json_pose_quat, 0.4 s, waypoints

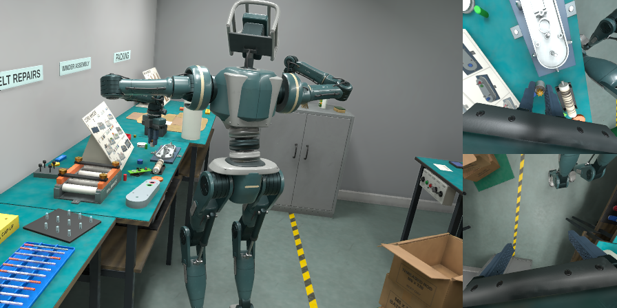R 308 -369 312, 0 0 -100, 0 100 0, 110. L 286 323 98, -1 0 -100, -84 -54 0, 21. Base. Camera -1493 722 644, 87 -40 -30, -38 -92 12
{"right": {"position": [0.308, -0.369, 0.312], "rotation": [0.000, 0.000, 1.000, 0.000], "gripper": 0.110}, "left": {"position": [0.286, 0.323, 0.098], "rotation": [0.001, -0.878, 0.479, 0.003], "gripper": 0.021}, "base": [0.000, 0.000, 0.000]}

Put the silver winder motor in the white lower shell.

{"right": {"position": [0.308, -0.369, 0.311]}, "left": {"position": [0.354, 0.252, 0.088], "rotation": [0.001, -0.932, 0.363, 0.002], "gripper": 0.013}}
